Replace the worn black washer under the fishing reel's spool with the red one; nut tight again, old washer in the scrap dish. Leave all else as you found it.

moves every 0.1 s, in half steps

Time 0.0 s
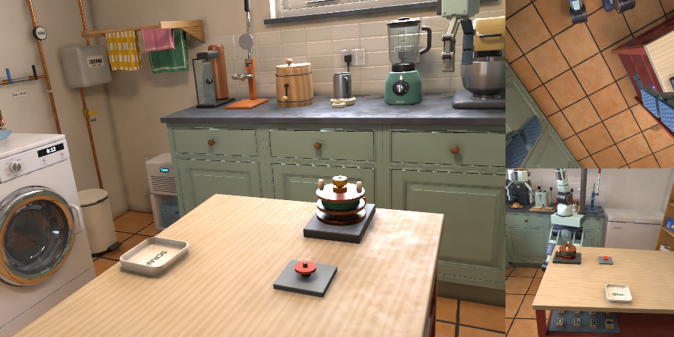C517 R624533531501600500437500423138e669449457

hold
B500502500
B500508500
B500516500
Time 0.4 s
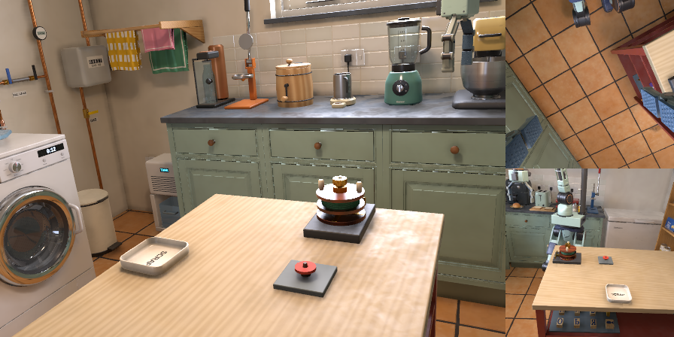C517 R623533529501600499437500423138e668449456

B500524500
B500528501
B500530501
B500531500
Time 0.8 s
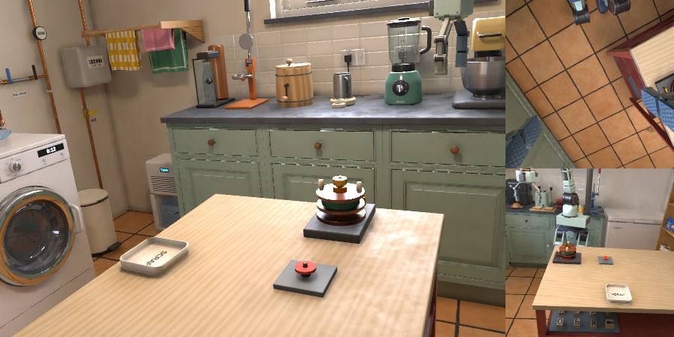C517 R615533519501600500437500423138e661449447

B500530500
B500526500
B500519501
B500511500
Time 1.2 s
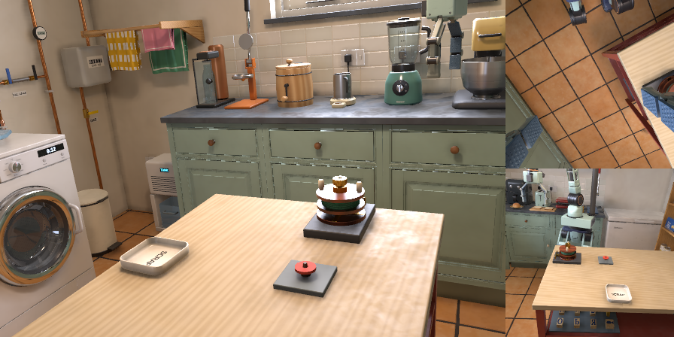C517 R608533511501600500437500423138e654449438

hold
hold
hold
hold
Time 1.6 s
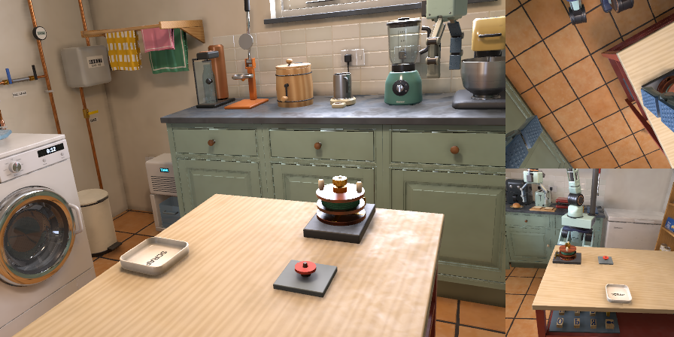C517 R608533511501600500437500423138e653449437

hold
hold
R484506493500522500460
R463512484500548500460
R445518477500572500460
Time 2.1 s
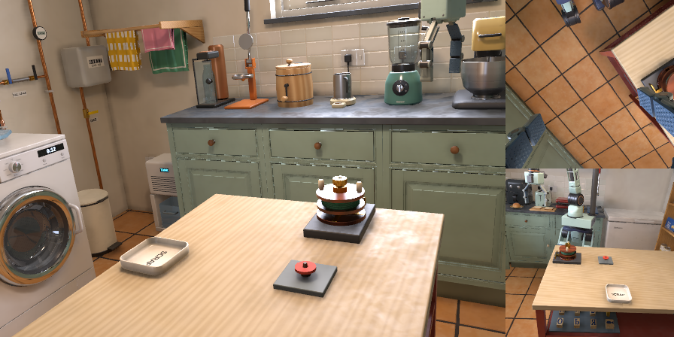C517 R605535509501600500424500435125e652449437

R432522470500590500460
R426526469499600503460
R424530468499604503460
R424532465499606503460
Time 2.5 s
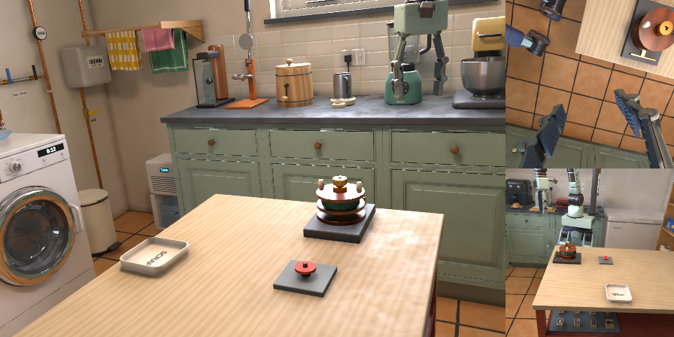C517 R589540503501600500400501503069e646451439

R422534465501604502473
R420538466498604501500
R417542465498604501500
R417544465500602500500
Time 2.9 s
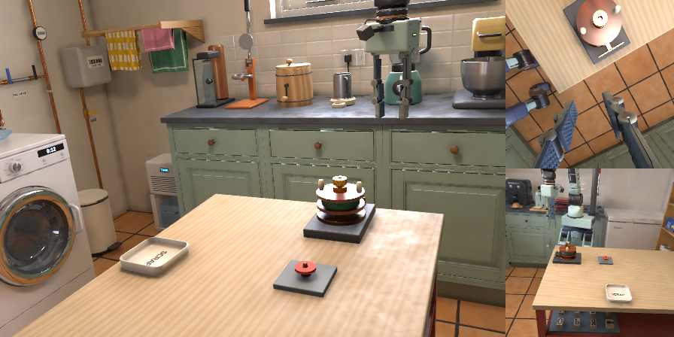C517 R572549495501600500431501572042e635454440

R415546461501602502500
R415548461499602503500
R419548464499598503500
R424548468500592500500
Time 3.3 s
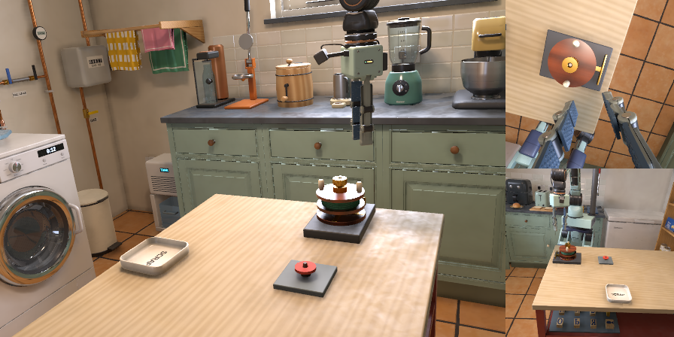C517 R553559487500600500500500600042e621460439

R432544470500582500500
R446536476499564503500
R465524483499544503500e456522463
R484510493501522502500e466516462
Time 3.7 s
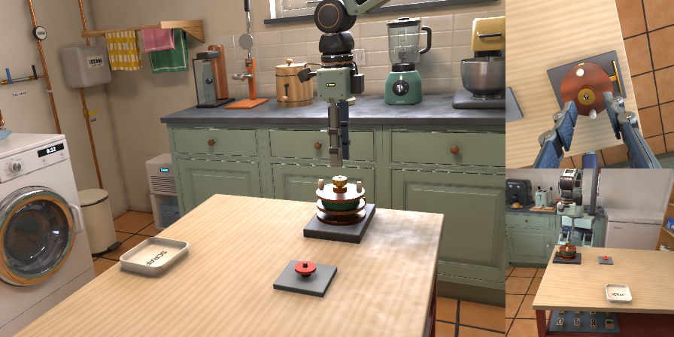C517 R542567482500600500547500588042e610467435

Re487506482
hold
hold
R500500500500500500500
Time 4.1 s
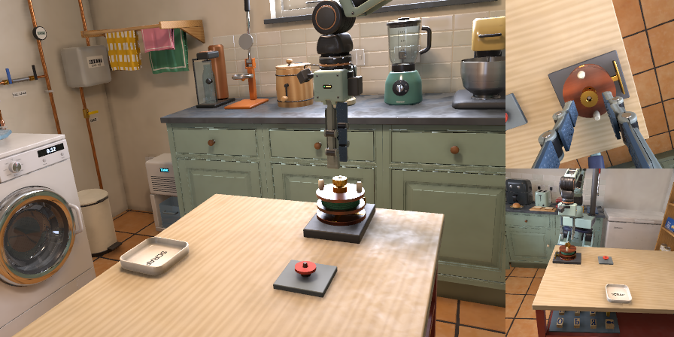C517 R541567481500600500549500587042e608468433

hold
R502508499500504500500e492504493
R502524496500512500500e480510477
R501534495500518500500e471518466
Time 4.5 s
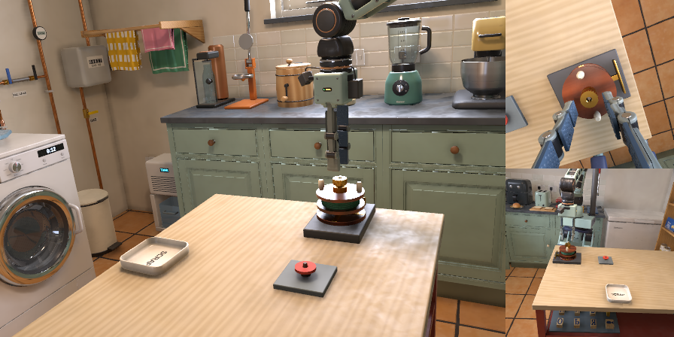C517 R541569481500600500553500585042e606469430

R501534495500520500500e466524462
R501530497500516500500e469522467
R500524500e479518480
R501516502e488510491
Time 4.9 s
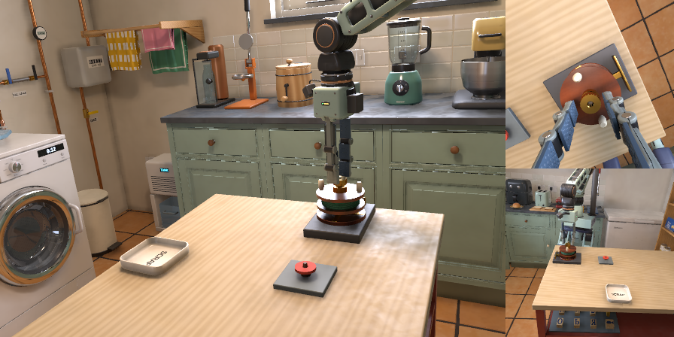C517 R541576480500600500562500578042e600473424

R502508499
hold
hold
R500500500500500500481
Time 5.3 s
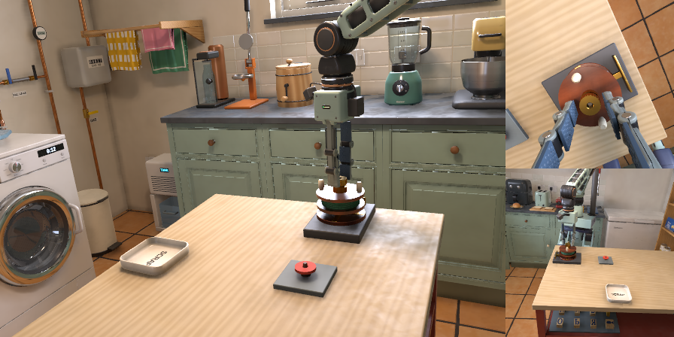C517 R542577480500600500562500578042e600474423

hold
hold
hold
hold
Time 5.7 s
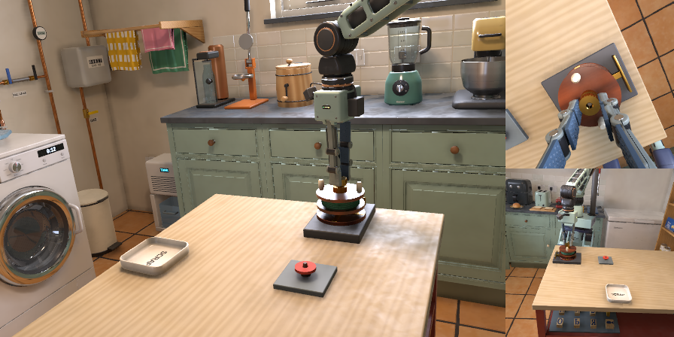C517 R542577480500600500562500578028e600474423

hold
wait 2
R500500500500486500500
R500500500500468500500
R500500500500436500500
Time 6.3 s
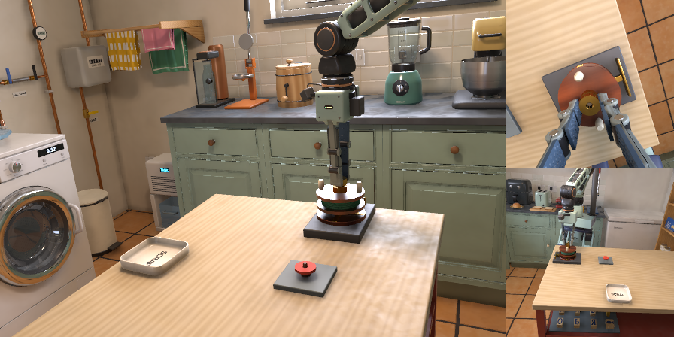C517 R542577480500600500547500588028e600473424

R500498500500406500500
R499498498500392500500
R499498498501390502500
R499498498501388502500
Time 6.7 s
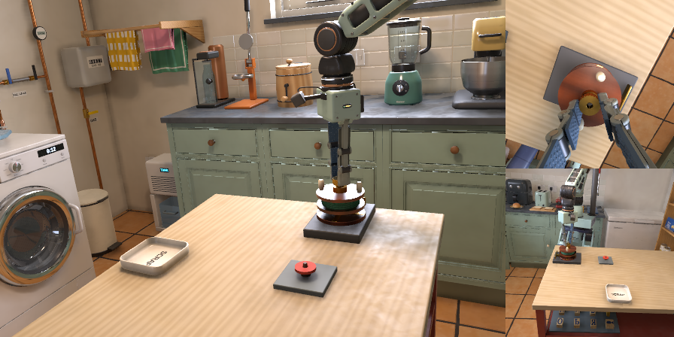C517 R542577481500600500469500595028e603471429

R499498498501390502500
R499498498500390500500
R499498498500390500500
R499498498501390502500
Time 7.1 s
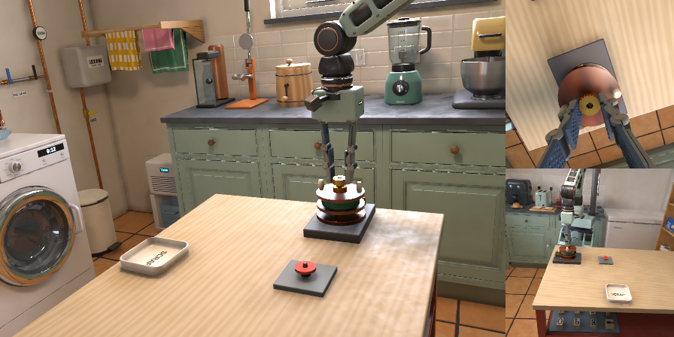C517 R541577481500600500409500541028e607469435

R501498497501390502500
R501498497500390500500
R501498497498390501500
R501498497500390500500
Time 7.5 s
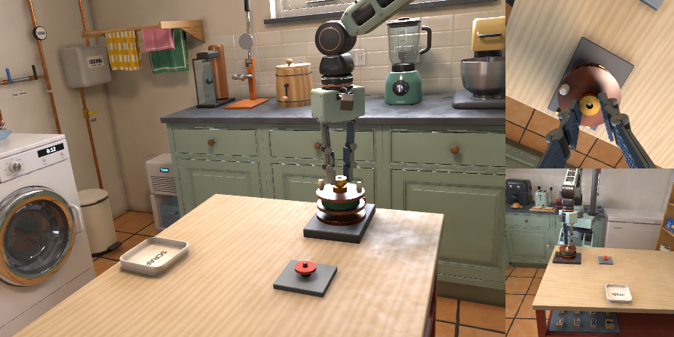C517 R541577481500600500408500460028e610468440

R501498497500390500500
R502498499500388500500
R502498499500392500500
R502498499500390500500
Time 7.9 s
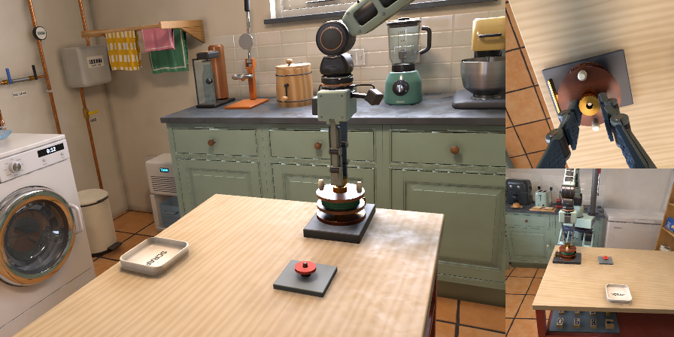C517 R541577481500600500469500405028e613468445

R502498499502390499500
R502498499502390499500
R503498501502390499500
R503498501500392500500
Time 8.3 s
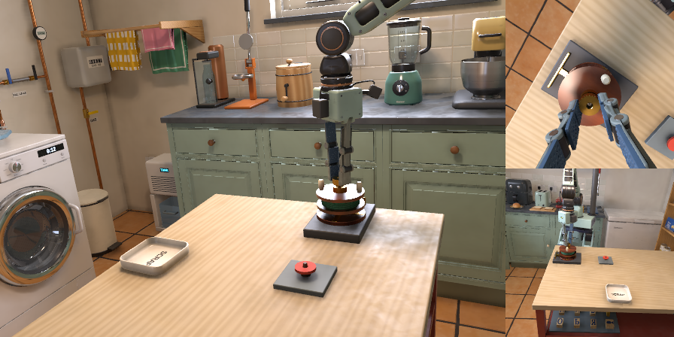C517 R541577480500600500549500413028e615469451

R503498501500392500500
R503498501500390500500
R503498501501390502500
R503498501501390502500
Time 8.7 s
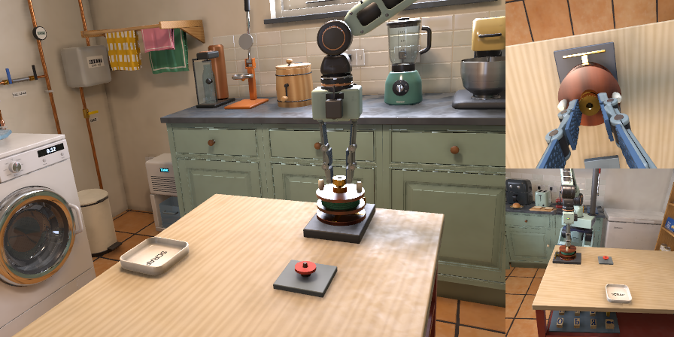C517 R541577480500600500598500479028e618470457

R503498501503390501500
R503496501503392501500
R502496503500392500500
R502496503500388500500
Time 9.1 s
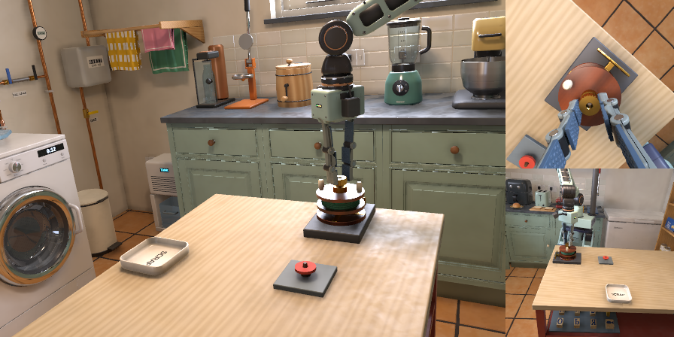C517 R541577480500600500582500557028e620472462

R501494502500392500500
R501494502501404502500
R501494502501426502500
R501494502500456500500
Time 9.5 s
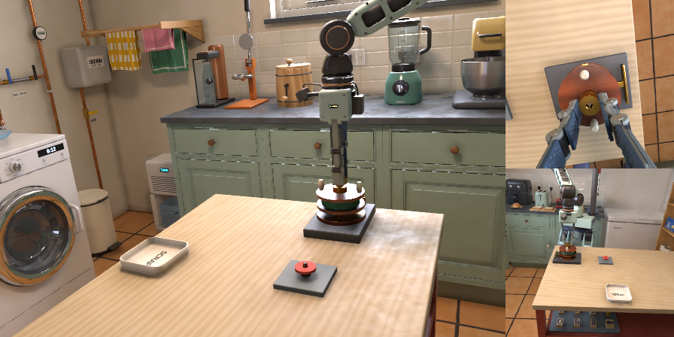C517 R541577480500600500531500595028e623475468

hold
hold
hold
R500496500500524500510
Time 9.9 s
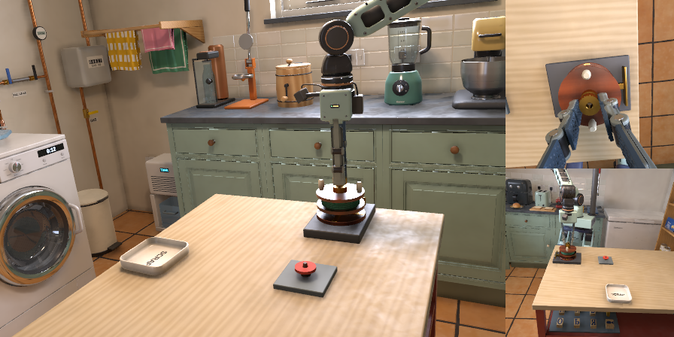C517 R541577480500600500530500595028e622475468

R497498499500552500500
R497498499500580500500
R499502498500600500500
R499502498500608500500
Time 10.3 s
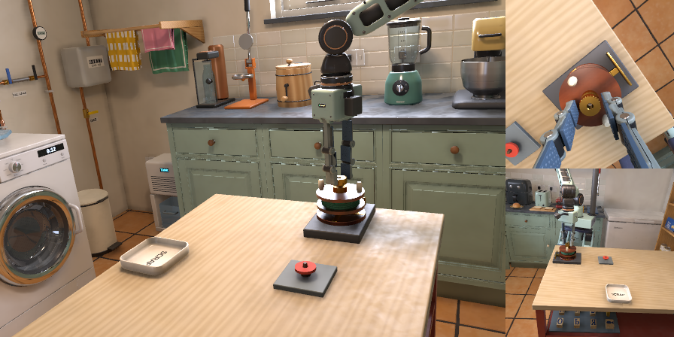C517 R541577480500600500581500559039e621473464

R499500498500610500500
R500500500498612501500
R502500499498610501500
R502500499499610498500
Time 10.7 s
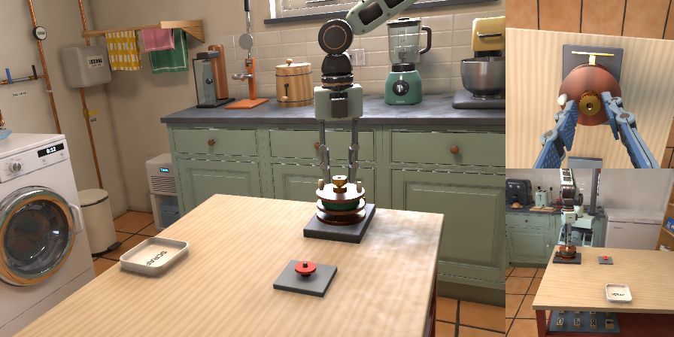C517 R541577480500600500598500479038e618470458

R500500500499608498500
R498500501500608500500
R500500500500612500500
R499500498498612501500
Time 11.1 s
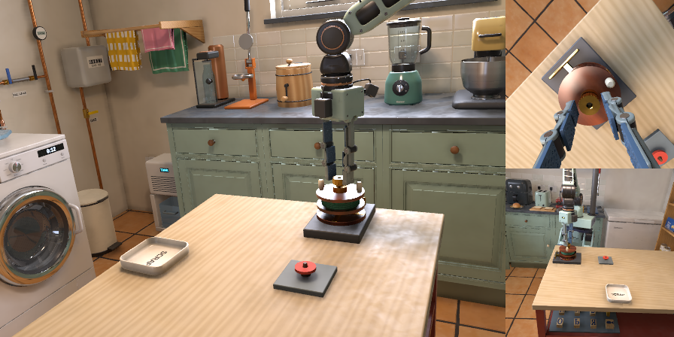C517 R541577480500600500550500413038e616469452

R500500500498608501500
R501500502499610498500
R500500500499610498500
R500500500500610500500
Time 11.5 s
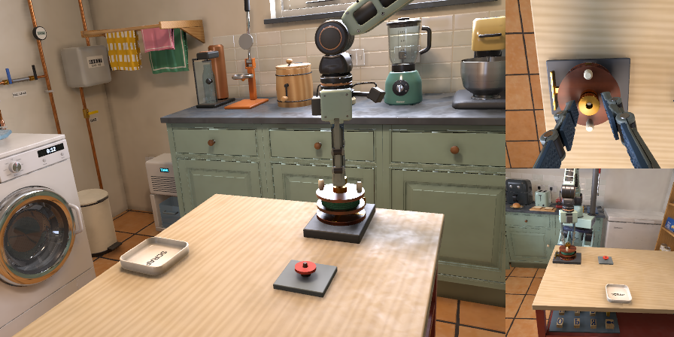C517 R541577480500600500470500405038e613469447

R502500499498610501500
R500500500498610501500
R500500500499610498500
R499500498499610498500
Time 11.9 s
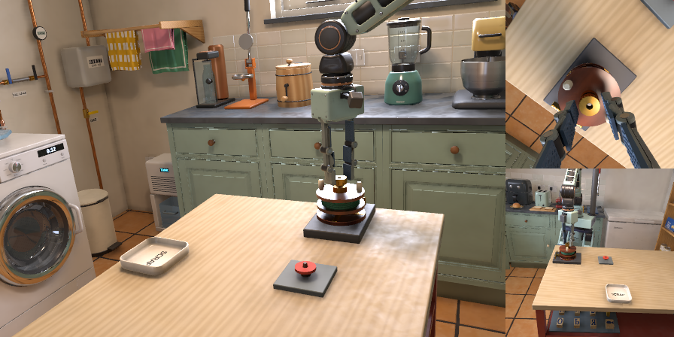C517 R541577480500600500409500459038e610468441

R500500500500608500500
R500500500500608500500
R500500500498612501500
R500500500498612501500
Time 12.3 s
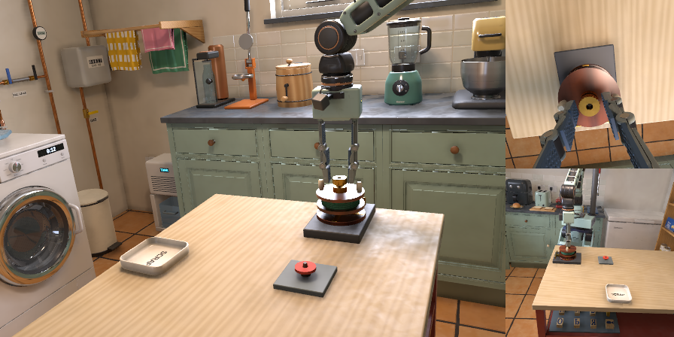C517 R541576480499600500409500540038e608469436

R502502499499610498500
R502502499499608498500
R500500500500608500500
R500500500500610500500
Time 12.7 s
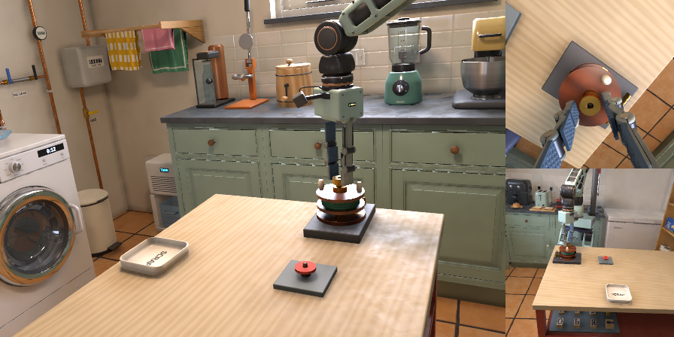C517 R542576480500600500468500595038e605470431

R499500498500610500500
R500500500500610500500
R500500500498604501500
R500500500498584501500
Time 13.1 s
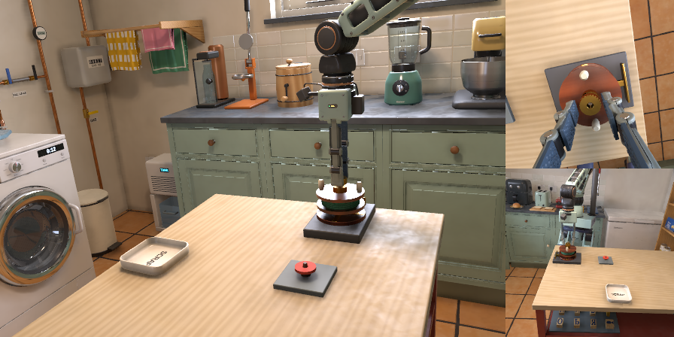C517 R541576480499600500545500589038e601472425

R500502500499556498483e485514479
R500500500499518498500
R497500499500478500500
R498500501501436502500
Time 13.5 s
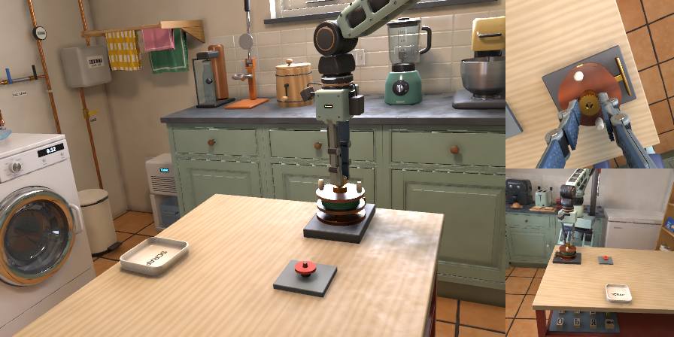C517 R542577480500600500548500588029e600474423

R497498499501404502500
R497498499501390502500
R497498499503388501504
R497498499503388501500
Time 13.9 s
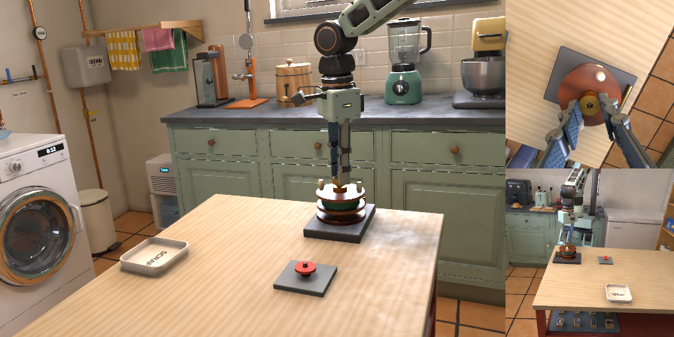C517 R542577481500600500470500595029e603471428

R497498499501390502500
R499498498500388500500
R498498497500388500500
R498498497499388503500
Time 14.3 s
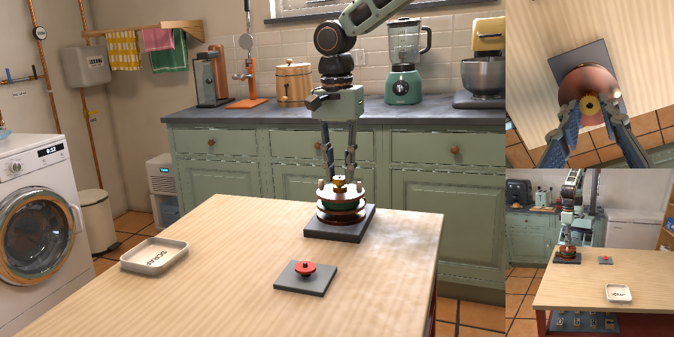C517 R542577481501600501409500541029e606470434

R498498497498390501500
R498498497500390500500
R498498497500390500500
R500498496500388500500
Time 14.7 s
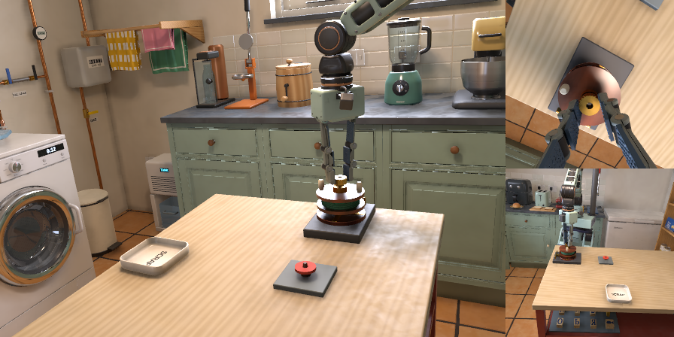C517 R541577481500600501408500460029e609469439

R501498497500390500500
R501498497500390500500
R501498497500388500500
R501498497500390500500
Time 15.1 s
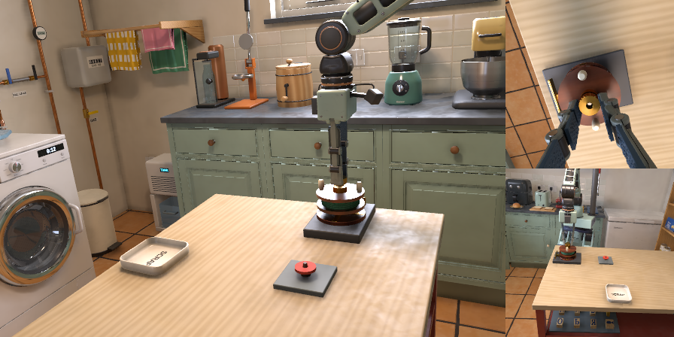C517 R541577481500600500468500405029e612468445

R501498497500390500500
R501498497500388500500
R501498497502390499500
R500498500502390499500
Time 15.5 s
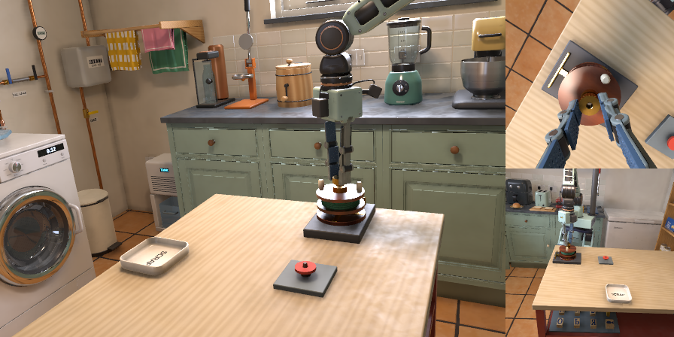C517 R541577480501600500549500413029e615469450

R500498500500390500500
R500498500501390502500
R500498500501390502500
R500498500500392500500
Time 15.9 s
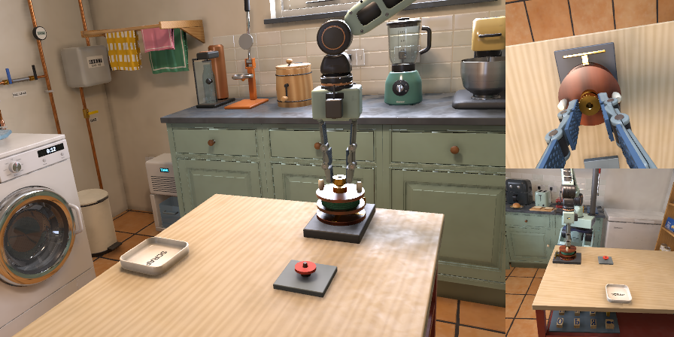C517 R541577480500600500598500478029e617470456

R498498501500392500500
R498496501501390502500
R498496501501390502500
R498494501501390502500
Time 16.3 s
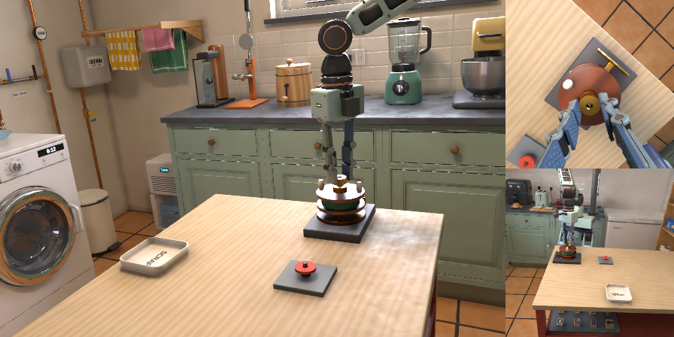C517 R541577480501600500581499558029e620472461

R498494501501394502500
R498494501501406502500
R497492499500424500500
R497492499500456500500
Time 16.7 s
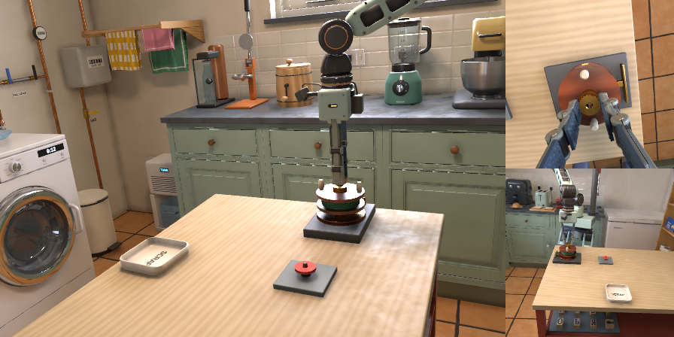C517 R541577480501600500531499595029e622474467

hold
hold
hold
R497494499499524503510
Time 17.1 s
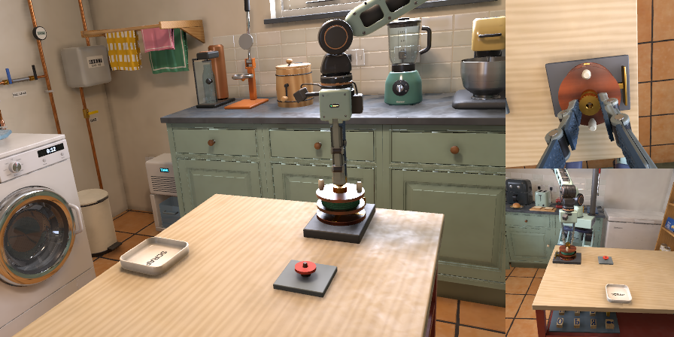C517 R541577480501600500530500596029e622475467

R497496499499552503509
R497498499501580502500
R500502500500600500500
R500502500497608499500
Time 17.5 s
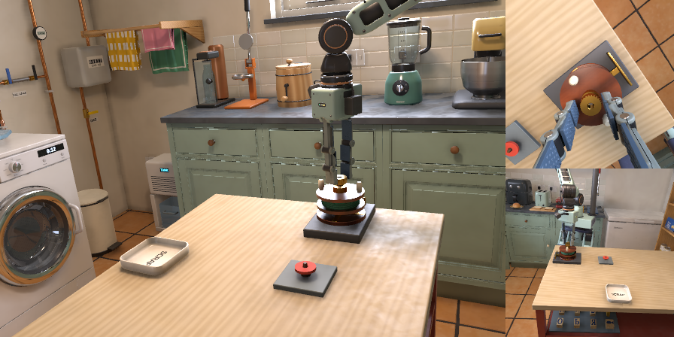C517 R541576480500600500581500559038e621472463

R500500500497610499500
R500500500500610500500
R500500500500610500500
R502500499499610498500
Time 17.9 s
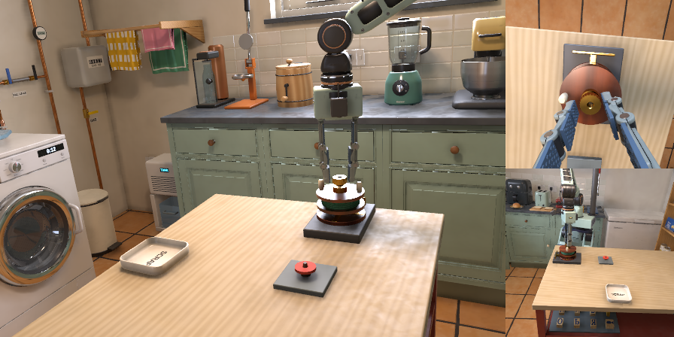C517 R541576480500600500598500479038e618470457

R501500502499612498500
R500500500500608500500
R500500500500610500500
R500500500498608501500
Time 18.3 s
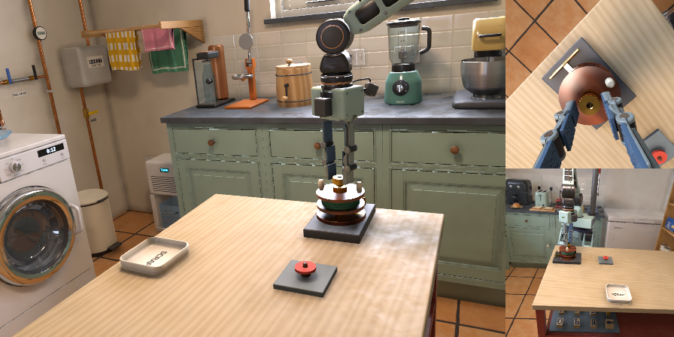C517 R541576480500600500551500414038e615469451

R500500500498608501500
R502500499499612498500
R499500498499610498500
R500500500500608500500
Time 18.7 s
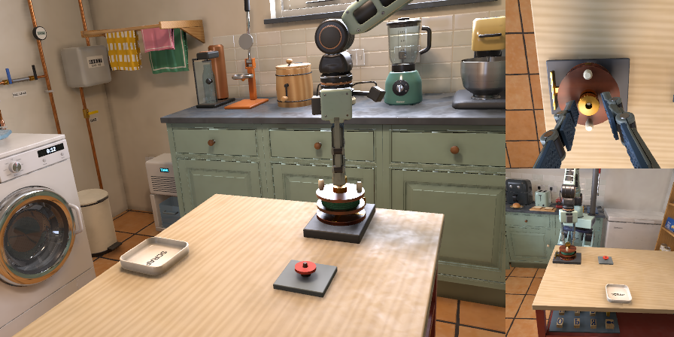C517 R541576480500600500470500405038e613468446

R501500502500610500500
R500500500498610501500
R500500500498608501500
R502500499499608498500
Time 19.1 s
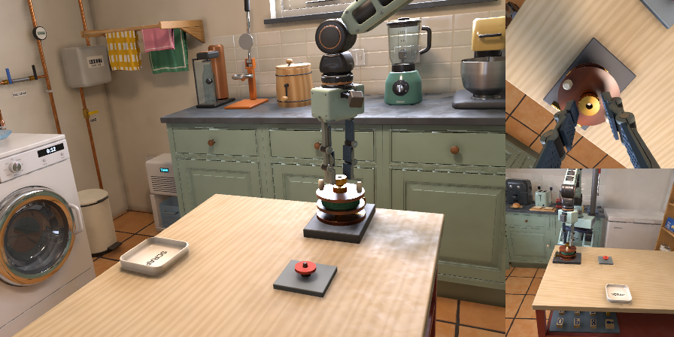C517 R541576480500600500409500458038e610468441

R500500500499608498500
R500502500498610501500
R500500500498610501500
R500500500499612498500
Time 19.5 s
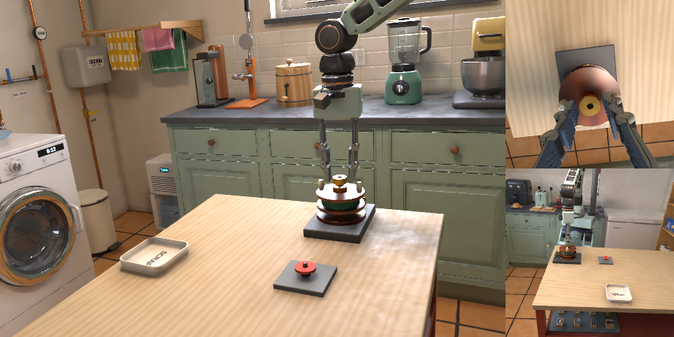C517 R541576480500600500408500540038e608469436

R500500500499612498500
R500502500500610500500
R502500499500610500500
R499500498500608500500e482510469
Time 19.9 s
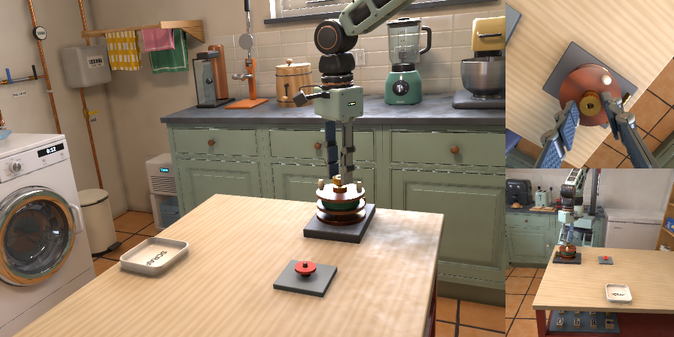C517 R541576480500600500468500595038e604470430

R500500500500608500500
R500502500499608498500
R501500502497606499500
R500500500500586500500
